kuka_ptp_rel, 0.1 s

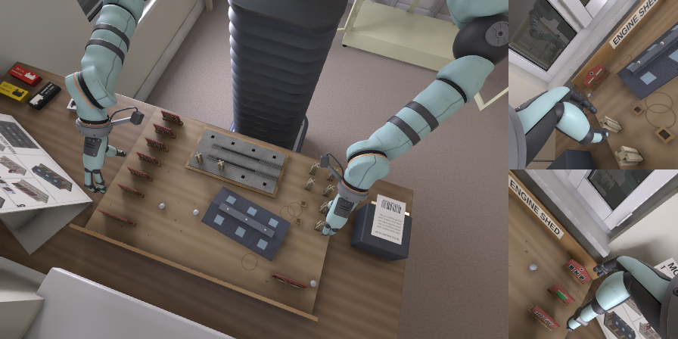R joints 44 22 -21 52 40 -61 34, 633 -246 148, 0 0 -100, 100 0 0, 81, tips 13 -10 103, 18 89 104, 3 90 105. L joints 50 46 -79 67 44 -36 74, 563 282 88, 2 -1 -100, -100 0 -2, 20, tips 12 -17 104, 13 -62 105, 5 -36 62. Torso joints 385. Base. Camera 770 132 758, -39 -9 -92, -33 94 4

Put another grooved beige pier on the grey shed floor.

L: PTP_REL {A1 -0.39, A2 -0.77, A3 -0.01, A4 -1.35, A5 -0.49, A6 0.89, A7 -0.38}
L: GRIP(15.4)
L: SET_thumb({thumb_x -0.1, thumb_y -5.1, thumb_z 0.0})
L: SET_index({index_x -0.1, index_y 5.3, index_z 0.1})
